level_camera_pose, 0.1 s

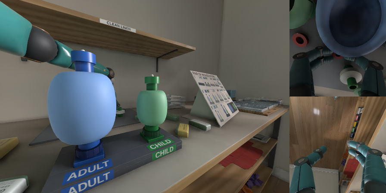R 413 56 148, 0 100 0, -67 0 75, 56, tips 0 -37 146, 12 36 147, -12 36 147. L -211 166 562, 0 100 0, 73 0 69, 22, tips 0 22 130, 12 -17 131, -12 -17 131. Base. Camera 183, 0 11 99, 100 0 0
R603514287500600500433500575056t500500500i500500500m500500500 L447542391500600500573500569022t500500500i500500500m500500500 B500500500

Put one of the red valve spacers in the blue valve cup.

L447535388500600500571500570007t500495498i500505498m500505498
